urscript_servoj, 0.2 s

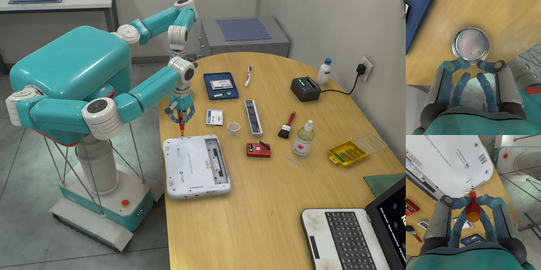R joints 109 24 -70 75 102 -97 -60, 477 18 883, -2 1 -100, -71 71 2, 17, tips 0 -15 121, 14 0 122, 0 15 122, -16 0 122. L joints 73 87 -45 141 -73 94 18, 313 290 840, 0 0 -100, 57 -82 0, 22, tips 0 18 123, 18 0 123, 0 -18 123, -18 0 123. Torso joints 251. Base. Camera 921 -764 1674, -30 65 -69, 90 44 3
servoj([1.9020, 0.4216, -1.2187, 1.3065, 1.7761, -1.6869, -1.0500]) # right
rq_move(221) # right
set_thumb([0.000, -0.015, 0.121]) # right
set_index([0.014, 0.000, 0.122]) # right
set_middle([0.000, 0.015, 0.122]) # right
set_ring([-0.016, 0.000, 0.122]) # right
servoj([1.2769, 1.5240, -0.7854, 2.4685, -1.2714, 1.6349, 0.3189]) # left
rq_move(211) # left
set_thumb([0.000, 0.018, 0.123]) # left
set_index([0.018, 0.000, 0.123]) # left
set_middle([0.000, -0.018, 0.123]) # left
set_ring([-0.018, 0.000, 0.123]) # left
set_torso([0.251])
set_base([0.000, 0.000, 0.0000])

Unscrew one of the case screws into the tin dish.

servoj([1.9312, 0.4317, -1.2607, 1.3044, 1.8136, -1.6571, -0.5877]) # right
rq_move(251) # right
set_thumb([0.001, 0.014, 0.098]) # right
set_index([-0.026, 0.006, 0.084]) # right
set_middle([0.005, -0.025, 0.084]) # right
set_ring([0.023, 0.008, 0.088]) # right
servoj([1.2830, 1.5273, -0.7805, 2.4688, -1.2636, 1.6379, 0.3191]) # left
set_thumb([0.000, 0.017, 0.124]) # left
set_middle([0.000, -0.018, 0.124]) # left
set_torso([0.249])
set_base([0.000, 0.000, -0.0001])
